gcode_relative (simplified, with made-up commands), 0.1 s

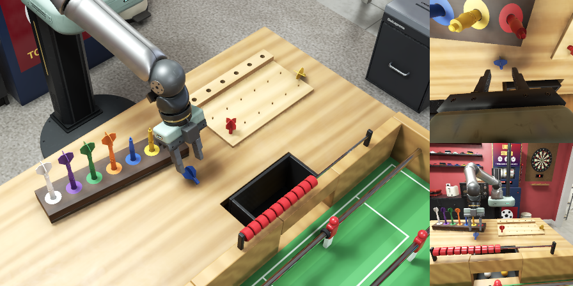R 714 -157 60, 28 1 -96, -3 100 0, 47. Base. Camera 1377 -716 1130, -47 45 -76, 68 73 1

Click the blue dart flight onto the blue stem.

G91 G1 X0.0 Y0.0 Z-8.9 A0.0 B0.0 C-0.5 S46.8
